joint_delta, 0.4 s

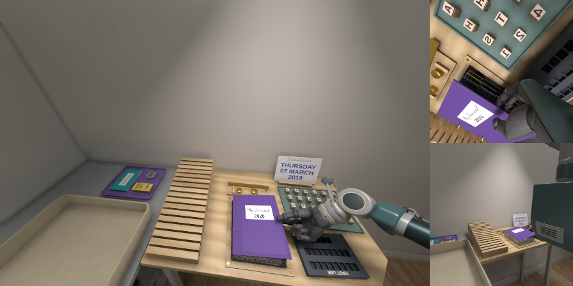R joints 62 87 -81 112 119 -56 108, 413 -233 76, 13 96 -26, -5 -26 -97, 14, tips 15 33 124, 24 62 125, 6 62 125, -10 40 62, -22 41 54. Torso joints 619. Base. Camera 141 -5 580, 84 0 -55, 0 -100 0

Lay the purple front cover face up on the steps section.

R491505497488526505462501t500500500i500499500m501500500r500500503l501498505 B500500500
